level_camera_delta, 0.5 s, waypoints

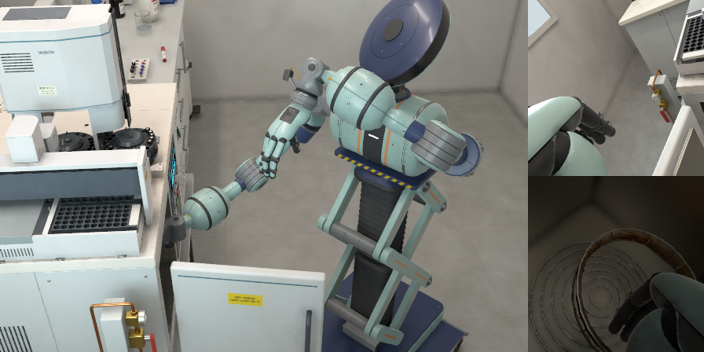R -494 1256 1416, -95 -2 30, -30 7 -95, 39, tips 15 20 124, 21 74 125, 4 74 125, -12 75 122. L 31 829 1221, 0 100 0, 67 0 75, 96, tips 15 12 123, 21 -106 124, 4 -106 125, -13 -107 122. Camera 1441, -1 58 81, 100 1 0

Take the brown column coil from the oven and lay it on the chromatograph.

R500500500500499500489t500505500i500495500m500495500r500495500 L500499500
